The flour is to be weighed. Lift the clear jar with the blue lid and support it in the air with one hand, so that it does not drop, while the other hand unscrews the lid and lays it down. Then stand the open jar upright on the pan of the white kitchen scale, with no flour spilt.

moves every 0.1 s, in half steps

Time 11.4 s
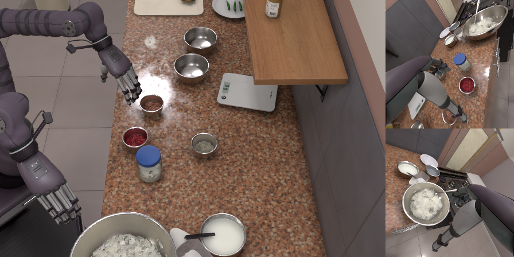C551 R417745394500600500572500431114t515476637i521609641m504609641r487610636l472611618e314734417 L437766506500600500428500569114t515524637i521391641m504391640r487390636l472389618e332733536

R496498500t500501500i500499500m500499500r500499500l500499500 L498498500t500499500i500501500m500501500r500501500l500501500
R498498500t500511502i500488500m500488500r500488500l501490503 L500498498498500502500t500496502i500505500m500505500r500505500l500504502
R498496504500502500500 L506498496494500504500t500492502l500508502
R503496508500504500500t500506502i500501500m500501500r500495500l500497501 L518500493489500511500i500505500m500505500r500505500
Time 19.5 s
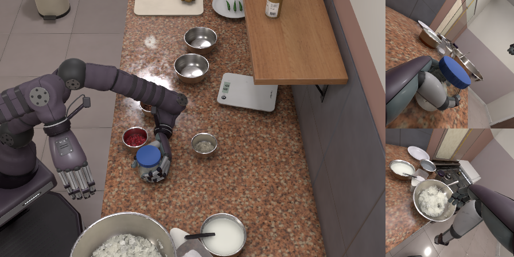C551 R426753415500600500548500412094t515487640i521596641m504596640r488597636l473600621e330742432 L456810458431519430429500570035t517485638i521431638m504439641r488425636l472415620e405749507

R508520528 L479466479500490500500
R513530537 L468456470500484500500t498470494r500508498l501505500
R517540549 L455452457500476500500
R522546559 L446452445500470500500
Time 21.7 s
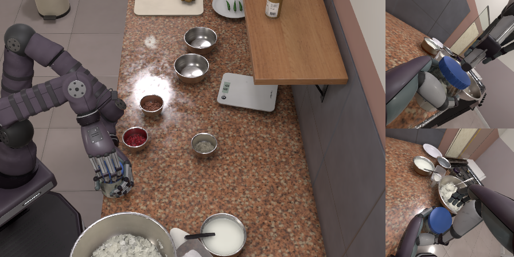C551 R438774440500600500548500412094t515487640i521596641m504596640r488597636l473600621e338751445 L434796432472519406404500529035t515485638i521430639m504439641r487425636l472414620e365731525

hold
R496506500 L498496498500500498500
R498514500 L500496498498500498500r501509497
R498526500 L500498498496500496500
R500534500 L500500498496500496500
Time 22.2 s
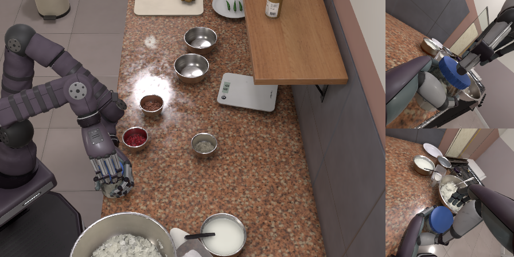C551 R438776440500600500548500412094t515487640i521596641m504596640r488597636l473600621e337750444 L434796431472518406404501529035t515485638i521430639m504439641r488425635l472414620e366731524

R498536500
R498530500t500505500i500495500m500495500r500495500l500496500 L498498500498500498500
R496520500
R496512500t500501500i501500500m500499500l500496500
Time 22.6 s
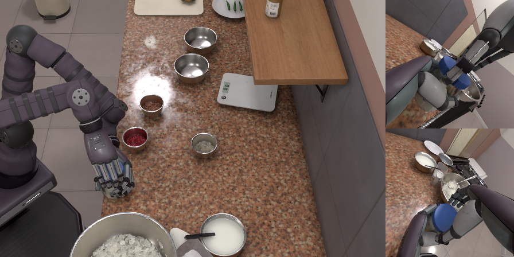C551 R439782440500600500548500412088t515490640i521593641m504593640r488594636l473597621e335748443 L434796431472517405404503529035t515485638i521430639m504439641r488425635l472414620e367731524

Rt500510501i500495500m500497500
Rt500499500i500499500m500499500
Rt500509501i500494500m500496500
Rt501520500i500488499m500493499r500493500l500493500
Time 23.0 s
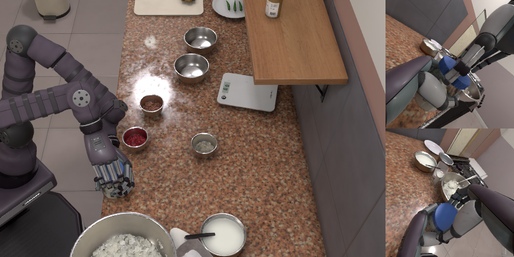C551 R439783440500600500548500412079t515495641i521589641m504590640r488593636l473595621e334748443 L434796431472517405404503529035t515485638i521430639m504439641r488425635l472414620e367731523

Rt502537498i499480498m500489499
R498498498t502543494i499478496m500488498
Rr500498500
Rt503543492i499474495m501485497r500496500l500496500
Rr500496500
